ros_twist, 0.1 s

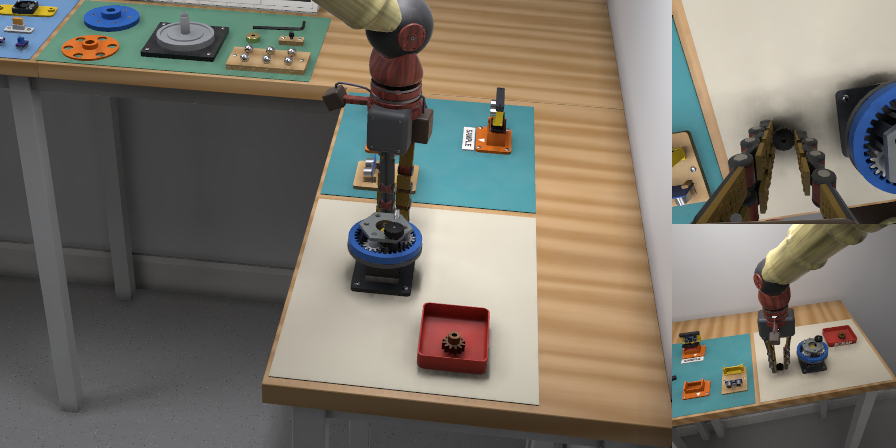R 717 331 26, 0 0 -100, -18 -98 0, 22. Camera 754 -922 849, -7 83 -56, 99 10 2

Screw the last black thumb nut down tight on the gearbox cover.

twist: {linear: {x: 0.001, y: 0.000, z: 0.058}, angular: {x: 0.00, y: 0.00, z: 0.00}}
gripper: {position: 0.016}
